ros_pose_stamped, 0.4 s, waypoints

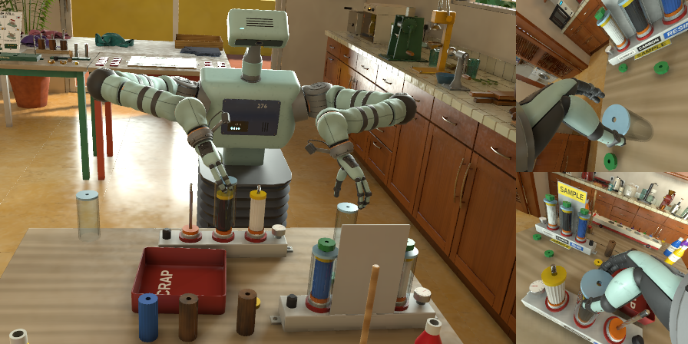R 577 -111 994, 0 47 -88, 100 -2 -2, 48, tips 14 8 105, 20 68 105, 6 69 105. L 573 215 950, 0 0 -100, -81 -59 0, 70, tips 13 2 105, 20 -81 106, 6 -80 106. Base. Camera 1814 -223 1518, -92 14 -37, 13 99 7
right_pose: {position: {x: 0.5774, y: -0.1107, z: 0.9945}, orientation: {x: -0.695, y: -0.678, z: -0.167, w: 0.174}}
right_gripper: {position: 0.0482}
right_thumb: {thumb_x: 0.0141, thumb_y: 0.0078, thumb_z: 0.1045}
right_index: {index_x: 0.0203, index_y: 0.0678, index_z: 0.1050}
right_middle: {middle_x: 0.0058, middle_y: 0.0693, middle_z: 0.1049}
left_pose: {position: {x: 0.5727, y: 0.2147, z: 0.9502}, orientation: {x: -0.890, y: 0.455, z: 0.001, w: 0.001}}
left_gripper: {position: 0.0702}
left_thumb: {thumb_x: 0.0126, thumb_y: 0.0023, thumb_z: 0.1046}
left_index: {index_x: 0.0198, index_y: -0.0807, index_z: 0.1057}
left_middle: {middle_x: 0.0056, middle_y: -0.0802, middle_z: 0.1056}
base: {forward: 0.0000, left: 0.0000, turn_left: 0.000}

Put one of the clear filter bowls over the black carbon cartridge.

right_pose: {position: {x: 0.5777, y: -0.1109, z: 0.9933}, orientation: {x: -0.695, y: -0.677, z: -0.167, w: 0.174}}
right_gripper: {position: 0.0334}
right_thumb: {thumb_x: 0.0141, thumb_y: 0.0338, thumb_z: 0.0995}
right_index: {index_x: 0.0190, index_y: 0.0551, index_z: 0.1032}
right_middle: {middle_x: 0.0055, middle_y: 0.0567, middle_z: 0.1021}
left_pose: {position: {x: 0.5729, y: 0.2147, z: 0.9500}, orientation: {x: -0.890, y: 0.456, z: 0.000, w: -0.001}}
left_thumb: {thumb_x: 0.0127, thumb_y: 0.0022, thumb_z: 0.1046}
left_index: {index_x: 0.0198, index_y: -0.0809, index_z: 0.1057}
left_middle: {middle_x: 0.0056, middle_y: -0.0804, middle_z: 0.1056}
